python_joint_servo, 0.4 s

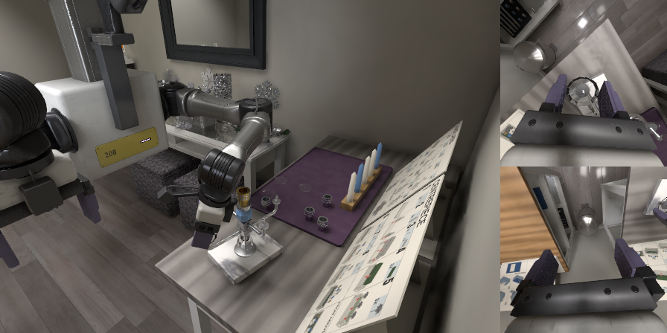R joints 110 57 -87 98 -76 108 -136, 500 -340 332, 0 0 -100, 0 100 0, 94. L joints 91 6 -91 76 -71 83 -71, 511 -89 151, -26 -21 -94, -64 77 0, 53. Torso joints 356. Base. Camera 905 -400 593, -55 68 -48, 79 62 -2
right.servo_j([1.924, 0.987, -1.514, 1.703, -1.320, 1.890, -2.379])
right.gripper.move(0.094)
left.servo_j([1.580, 0.106, -1.584, 1.333, -1.239, 1.450, -1.235])
left.gripper.move(0.053)
torso.move(0.356)
base.move(0.000, 0.000, 0.000)

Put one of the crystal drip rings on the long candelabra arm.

left.servo_j([1.579, 0.106, -1.584, 1.333, -1.240, 1.449, -1.235])
left.gripper.move(0.064)
